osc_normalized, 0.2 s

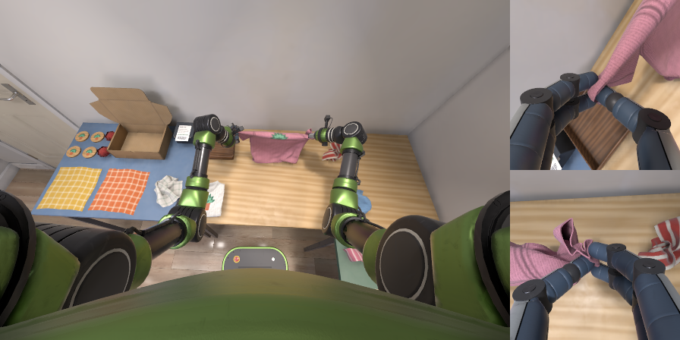R 675 -303 235, 58 0 -81, 0 -100 0, 0, tips 0 -9 145, 12 2 147, -12 2 146. L 672 91 269, 73 -23 -65, -67 -42 -61, 0, tips 0 6 146, 12 -6 147, -12 -5 146. Base. Head 0 63. Camera 100 -1 1003, 45 0 -89, 0 -100 0

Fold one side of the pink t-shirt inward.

[-0.128, -0.001, -0.094, 0.000, 0.000, 0.000, 1.00, 0.000, 0.000, 0.000, 0.000, 0.000, 0.000, 0.000, 0.000, 0.000, -0.158, 0.002, -0.097, 0.000, 0.000, 0.000, 1.00, 0.000, 0.000, 0.000, 0.000, 0.000, 0.000, 0.000, 0.000, 0.000, 0.000, 0.000, 0.000, 0.000, 0.000]
